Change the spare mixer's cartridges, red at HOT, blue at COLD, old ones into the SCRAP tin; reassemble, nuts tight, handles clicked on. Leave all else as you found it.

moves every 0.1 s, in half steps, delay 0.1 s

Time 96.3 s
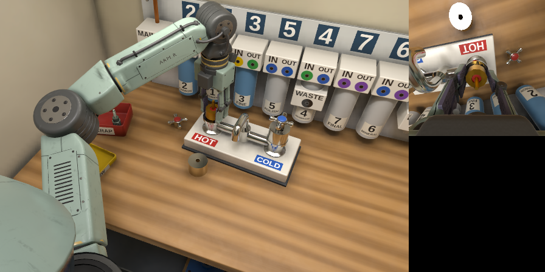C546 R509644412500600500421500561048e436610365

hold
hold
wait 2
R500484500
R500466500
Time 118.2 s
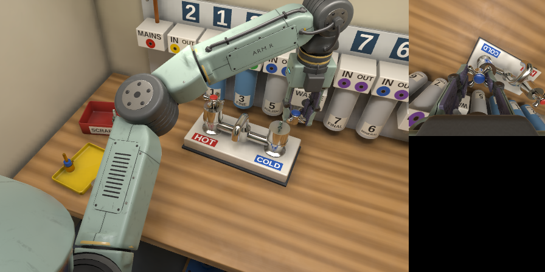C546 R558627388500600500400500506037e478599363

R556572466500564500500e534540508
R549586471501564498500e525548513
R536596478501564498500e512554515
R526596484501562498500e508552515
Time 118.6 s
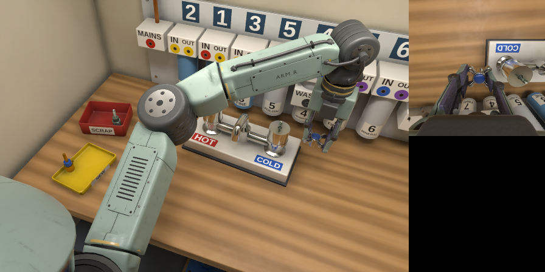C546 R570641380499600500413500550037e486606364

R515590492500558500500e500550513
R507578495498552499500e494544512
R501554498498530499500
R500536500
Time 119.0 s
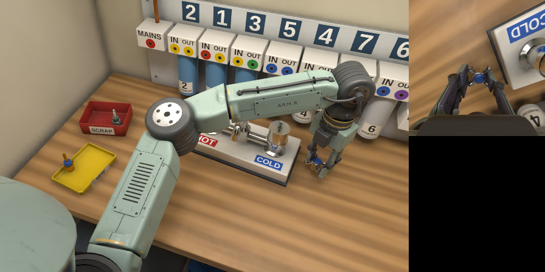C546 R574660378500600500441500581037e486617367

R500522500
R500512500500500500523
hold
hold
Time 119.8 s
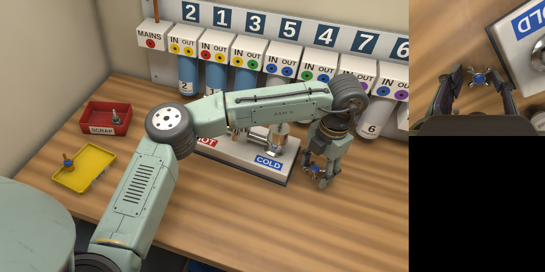C546 R574666378500600500445500584060e486620368

hold
R500486500
R500468500
R500444500500498500500
R497424501500496500506e508458488
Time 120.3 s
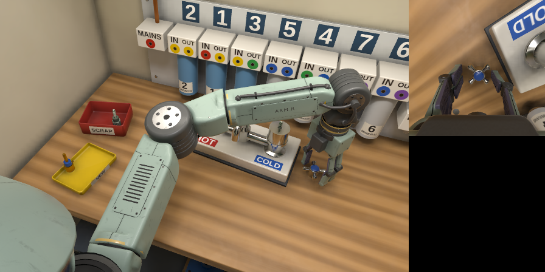C546 R574662378500600500445500584060e486619368

R491406504500494500500e505448485
R481398511500492500500e501446485
R468400519500492500500e493450487
R456408525500492500500e480454490
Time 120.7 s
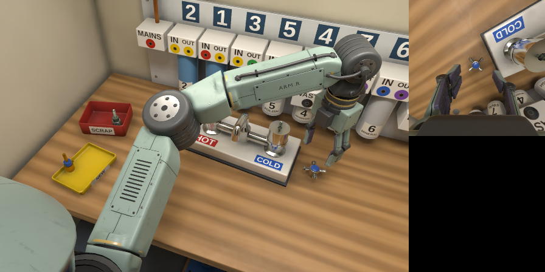C546 R572642379500600500441501581066e487610365

R442422534502490501500e467462494
R434438538500490500500e458470499
R426466543500490500500e447484507
R426488543499492502500e444496509
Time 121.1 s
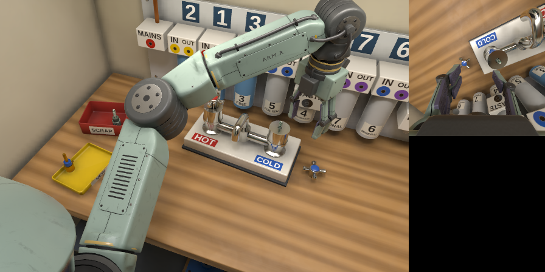C546 R559627387501600500436501577066e480602364

R445518533499492502500
R469540518500494500500
R489558508
R496564503
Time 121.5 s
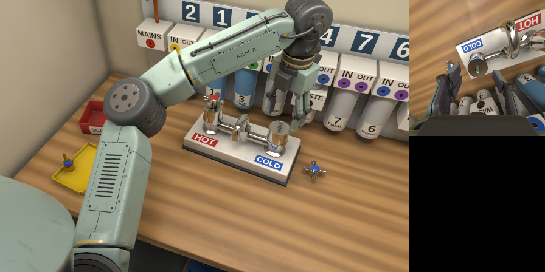C546 R549632392501600500432501574066e470603366

R500556500e488524510
R500538500e491512504
R500522500
R500514500
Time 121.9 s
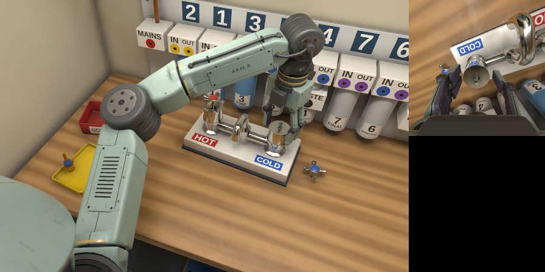C546 R549642393500600500432500574066e467609368

hold
R501502498
R501500498500500500460
R500500500500500500460
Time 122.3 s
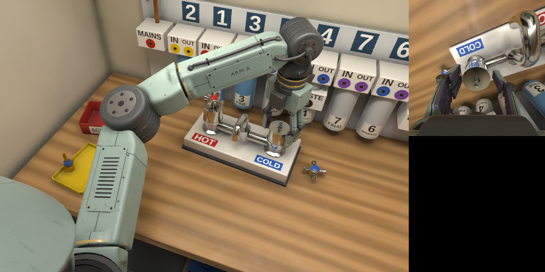C546 R549643392500600500432500574066e466610369

R500500500500500500460
R500500500500500500460
R500500500500500500460
R500500500500500500490
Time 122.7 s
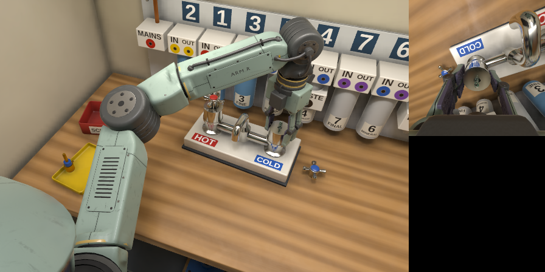C546 R549643392500600500432500574050e466610369

R500500500500500500490
R500500500500500500490
hold
hold
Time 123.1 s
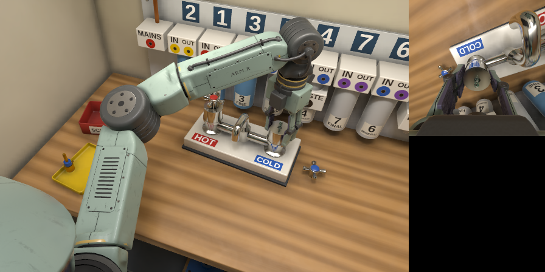C546 R549643392500600500432500574049e466610369

hold
hold
R500484500
R500464500
R500440500
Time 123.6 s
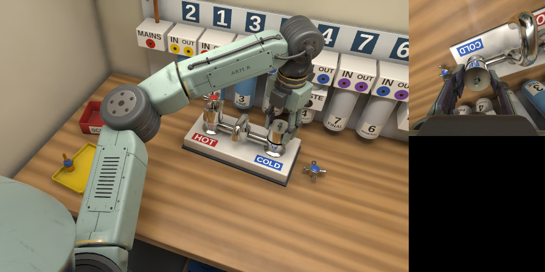C546 R549641393500600500432500574049e466609369

R500428500e519460485
R498432495500502500500e514462485
R493446487500506500500e508468488
R483472467500512500500
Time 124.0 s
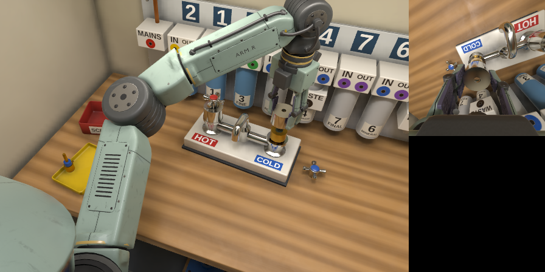C546 R549628392501600500433501574049e470603366

R471492447500516500500
R464518430500518500500
R459538423499518502500e439522509
R461562426499518502500e441532510
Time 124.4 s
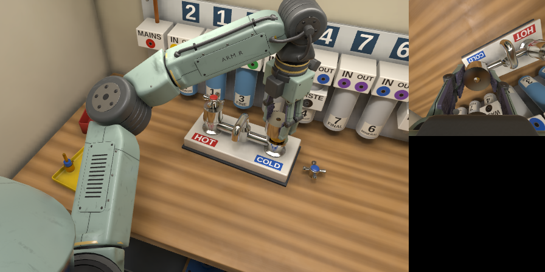C546 R543628380501600501442500582049e462602366

R465580433497518501500e439524505
R474596449497516501500e445520501
R480604460497516501500e455530504
R487600473497518501500e472546511
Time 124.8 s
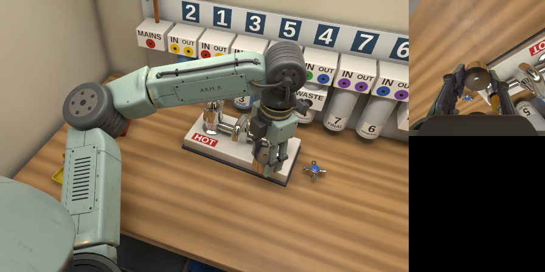C546 R536645368500600501453499588049e450607367

R492590485498516499500e483550511
R496570494498510499500e489538508
R498546499
R500526500
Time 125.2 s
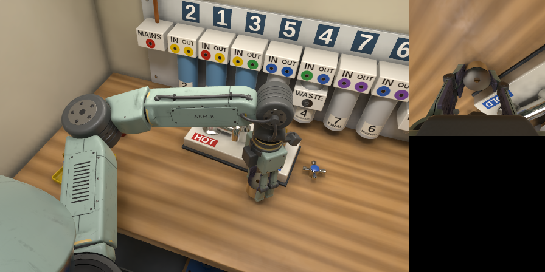C546 R535662365500600500461500592049e446616369

R500516500500500500517
R500506500
hold
hold
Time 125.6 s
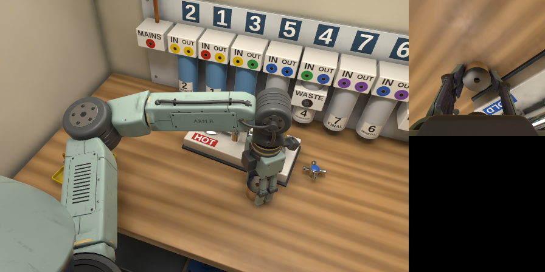C546 R535665365500600500461500592057e446618370

hold
hold
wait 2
R500486500
R500468500
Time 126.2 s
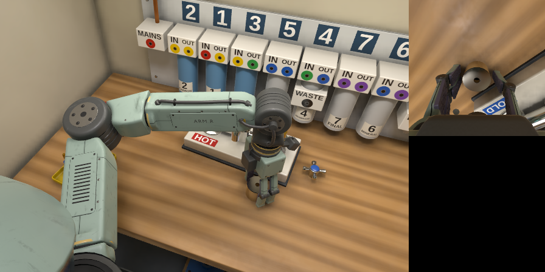C546 R535665365500600500461500592066e446618370

R500442500e505470494
R501422503500498500488e512456490
R507406513500496500500e517450489
R512400524500494500500e526450489
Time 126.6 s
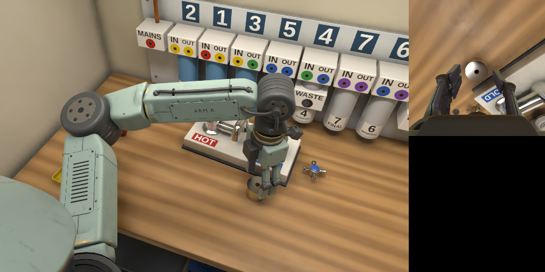C546 R535654365500600500461500592065e447613369

R522406540500492500500e539456490
R530416556502492501500e552458491
R538434571502492501500e558468492
R541454579500492500500e564480494
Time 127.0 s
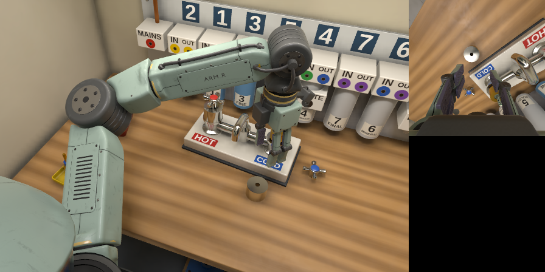C546 R539634373500600500456500590054e454603366

R540476581500492500500e563490496
R538496575502492501500e558496496
R526516551503494499500
R515532528503494499500
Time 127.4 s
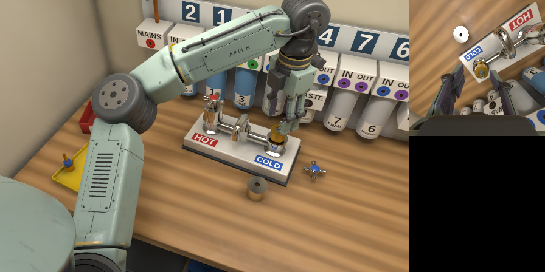C546 R547628389500600499451501587054e467600365

R505552512503492499500
R503564504502494501500
R499558502502496501500e486524511
R499540502500498500500e488514505
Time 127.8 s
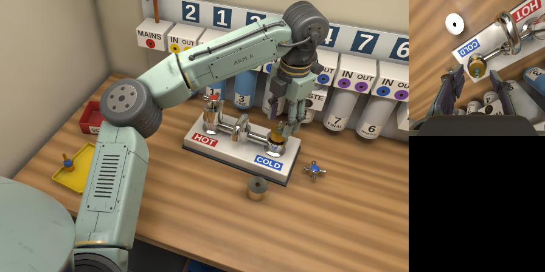C546 R549637392500600500447500585054e468605367

R500524500
R500514500
R500506500
hold
